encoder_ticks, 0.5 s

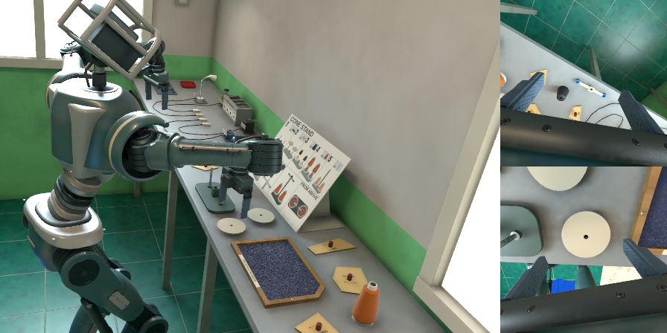R joints 108 55 -121 122 -88 71 -113, 377 -226 84, -1 0 -100, -7 -100 0, 110. L joints 114 69 -96 111 -79 99 -138, 411 328 248, 8 0 -100, 1 100 0, 110. Torso joints 362. Base. Camera -543 -1250 861, 62 66 -42, 76 -64 13
3282,2674,673,3431,1045,2861,764,110,3346,2837,954,3313,1148,3173,476,110,362,0,0,2048

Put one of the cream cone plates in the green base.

3244,2676,658,3423,1002,2828,767,110,3345,2838,954,3313,1147,3171,476,110,363,0,0,2048
